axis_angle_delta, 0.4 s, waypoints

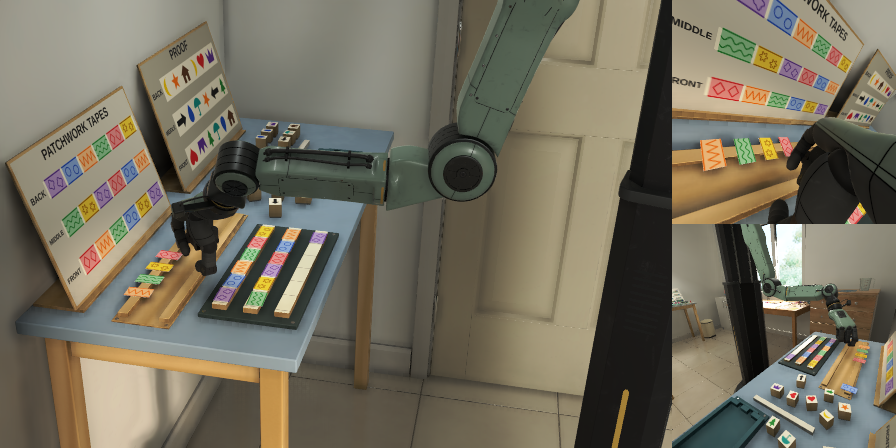R 625 122 839, 5 0 -100, 86 -51 5, 27, tips 22 24 129, 22 88 130, 8 52 89, -13 48 79. Base. Camera -183 1212 1565, 40 -81 -43, -89 -45 3

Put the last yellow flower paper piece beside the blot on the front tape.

position: 4.3 -0.2 -0.5; rotation: -0.02 0.05 1.00 24.4; gripper: 2.6; thumb: 0.0 0.0 0.0; index: 0.0 0.0 0.0; middle: 0.0 0.0 0.0; ring: 0.0 0.0 0.0
base: 0.0 0.0 0.0
